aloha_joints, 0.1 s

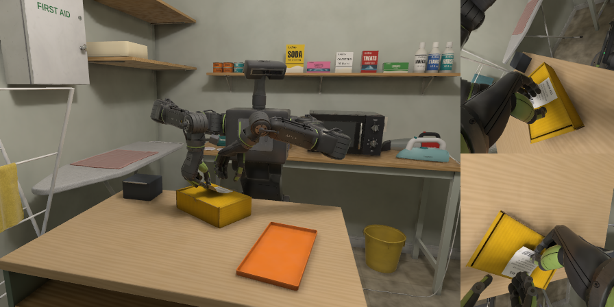R joints 106 24 -104 78 107 -90 86, 497 -94 105, -54 31 -78, 62 -48 -62, 0, tips 16 38 124, 17 49 125, 6 44 64, -10 43 57, -22 41 52. L joints 86 24 -72 88 110 -76 -55, 456 -18 132, 15 -8 -98, 44 90 -1, 33, tips 15 -23 124, 21 -71 125, 4 -71 125, -13 -72 122, -28 -73 109. Torso joints 365. Base. Camera 1465 253 445, -94 -25 -21, -26 96 1
[1.499, 0.411, -1.258, 1.540, 1.914, -1.325, -0.968, 0.34, 0.015, -0.023, 0.124, 0.021, -0.071, 0.125, 0.004, -0.071, 0.125, -0.013, -0.072, 0.122, -0.028, -0.073, 0.109, 1.849, 0.426, -1.816, 1.360, 1.863, -1.568, 1.504, 0.00, 0.016, 0.038, 0.124, 0.017, 0.049, 0.125, 0.006, 0.044, 0.064, -0.010, 0.043, 0.057, -0.022, 0.041, 0.052, 0.365, 0.000, 0.000, 0.000]

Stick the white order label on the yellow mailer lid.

[1.487, 0.371, -1.283, 1.575, 1.877, -1.271, -0.910, 0.35, 0.015, -0.023, 0.124, 0.021, -0.071, 0.125, 0.004, -0.071, 0.125, -0.013, -0.072, 0.122, -0.028, -0.073, 0.109, 1.829, 0.425, -1.822, 1.351, 1.847, -1.550, 1.495, 0.00, 0.017, 0.046, 0.122, 0.018, 0.043, 0.123, 0.006, 0.044, 0.064, -0.011, 0.042, 0.057, -0.021, 0.041, 0.052, 0.365, 0.000, 0.000, 0.000]
